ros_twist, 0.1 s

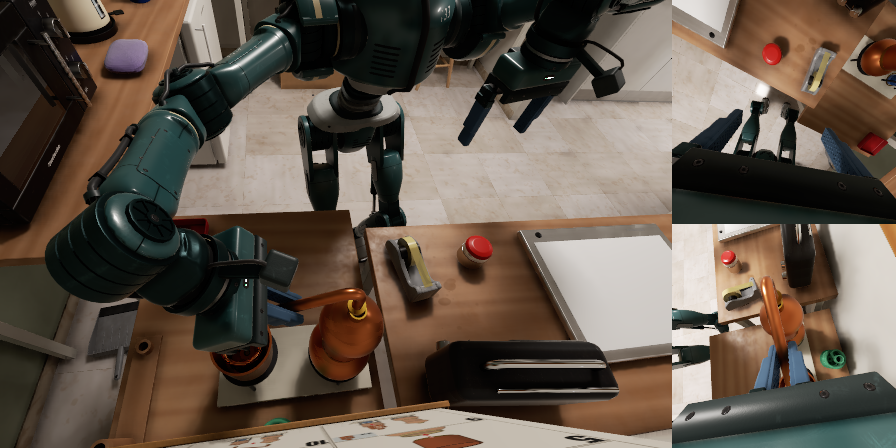R 568 -410 354, 14 55 -83, 97 -26 -1, 13. L 416 -11 420, 0 0 -100, 0 -100 0, 110. Base. Camera 688 -442 732, -48 29 -83, 37 92 10

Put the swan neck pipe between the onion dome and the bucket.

right_twist: {linear: {x: -0.003, y: 0.025, z: -0.030}, angular: {x: -0.03, y: -0.08, z: 0.00}}
right_gripper: {position: 0.008}
left_twist: {linear: {x: 0.000, y: 0.000, z: 0.000}, angular: {x: 0.00, y: 0.00, z: 0.00}}
left_gripper: {position: 0.110}
cmd_vel: {linear: {x: 0.000, y: 0.000}, angular: {z: 0.00}}
